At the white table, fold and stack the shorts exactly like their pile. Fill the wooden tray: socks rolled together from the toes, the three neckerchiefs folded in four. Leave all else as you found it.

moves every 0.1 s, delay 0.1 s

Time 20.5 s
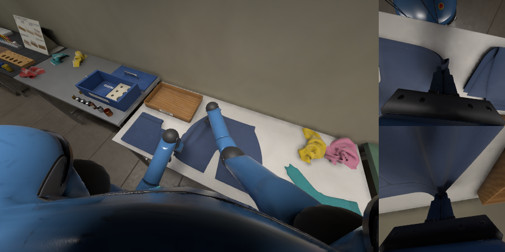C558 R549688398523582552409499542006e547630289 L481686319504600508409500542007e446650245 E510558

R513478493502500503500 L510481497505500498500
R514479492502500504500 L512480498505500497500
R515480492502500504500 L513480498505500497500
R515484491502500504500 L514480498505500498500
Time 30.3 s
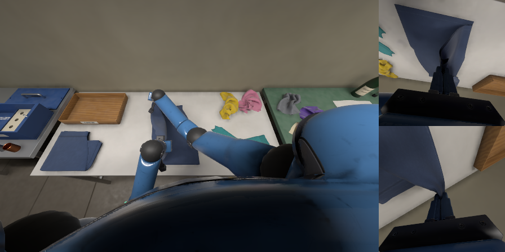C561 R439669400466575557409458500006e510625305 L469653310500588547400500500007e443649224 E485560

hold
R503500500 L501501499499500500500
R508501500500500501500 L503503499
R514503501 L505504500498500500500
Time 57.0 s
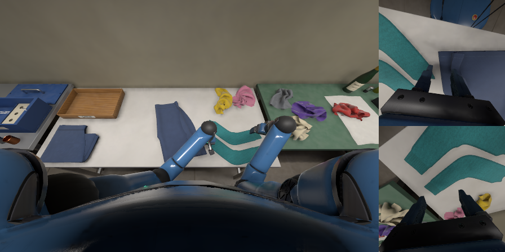C560 R602665331508595530403499526080e561649254 L523687321506600501400506498045e466645264 E500560

L484501513502496491500
L483501515501496491500
L481502517501496491497
L480502518502496491500
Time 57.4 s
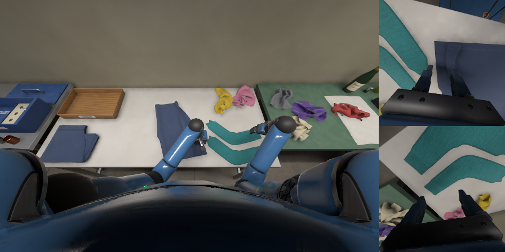C560 R603665331508595530403499526080e561649254 L516688327519598504402520492045e460647262 E500560

L479502518502496491500
L478501519501496491500
L477501519501496491500
L477502519502496491500
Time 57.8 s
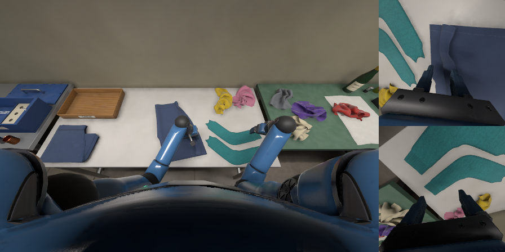C560 R603665331508595530403499526080e561649254 L508689335531595506406532488042e456648260 E500560

L478502520502496491500
L478502519502496492500
L478501519502496492500
L479501518501496491500
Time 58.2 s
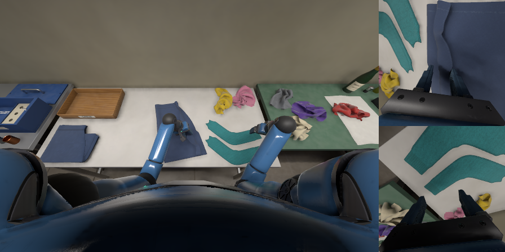C560 R603665331508595530403499526080e561649254 L497690344544589512413546483042e451648261 E500560

L481501517501496491500
L483501515502496491500
L484501514502496491497
L485501512502496491500
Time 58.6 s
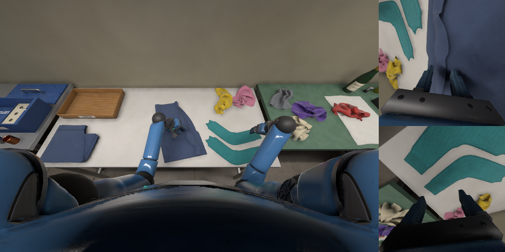C560 R603665331508595530403499526080e561649254 L489690351556581516421558479042e448648262 E500560

L488501510502496492497
L493500506501497495500
hold
hold
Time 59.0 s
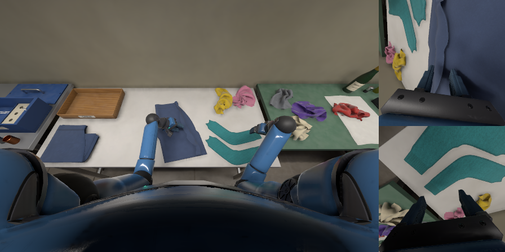C560 R603665331508595530403500526080e562649254 L486690354561576520427565477039e447648263 E500560

L501500499
hold
hold
hold
L502500501500499500511
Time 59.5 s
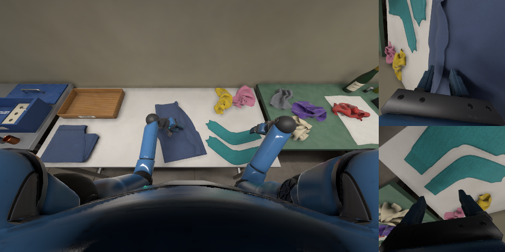C560 R603665331508595530403500526080e561649254 L486690354561576520427564477039e447648262 E500560

L504500501500498499521
L506500502500498499500
L507500503500498499531
L509501503501498499500
